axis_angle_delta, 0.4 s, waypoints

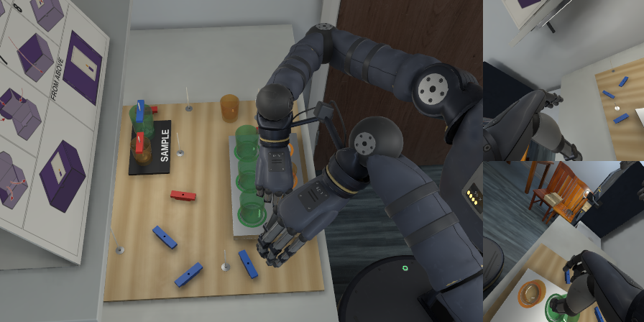R 420 -256 138, -1 -1 -100, 43 90 -1, 39, tips 15 10 124, 15 83 125, 6 44 70, -10 41 61, -21 39 56. L 503 -83 345, 0 0 -100, -100 0 0, 96, tips 15 12 123, 21 -106 124, 4 -106 125, -13 -107 122, -28 -104 102. Camera 771 259 1140, -26 -52 -81, -89 45 0

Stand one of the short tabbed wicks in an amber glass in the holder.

right position: 15.2 3.6 0.2; rotation: 0.82 -0.56 0.12 0.8; gripper: 3.9; thumb: 0.0 0.0 0.0; index: 0.0 0.0 0.0; middle: 0.0 -0.1 0.3; ring: 0.0 0.0 0.4; little: 0.0 0.0 0.4
left position: 0.1 0.0 0.0; rotation: -0.38 0.86 0.35 0.1
